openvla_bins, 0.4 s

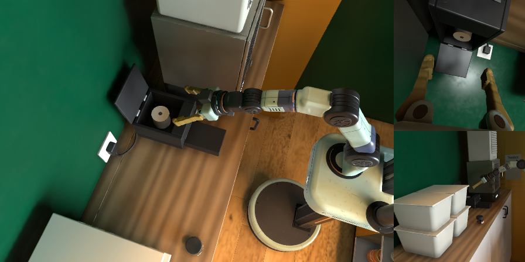R -39 -76 878, -80 0 60, -29 88 -38, 99. Camera 965, -1 -41 -91

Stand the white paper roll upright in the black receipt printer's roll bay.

131 127 124 128 128 128 253
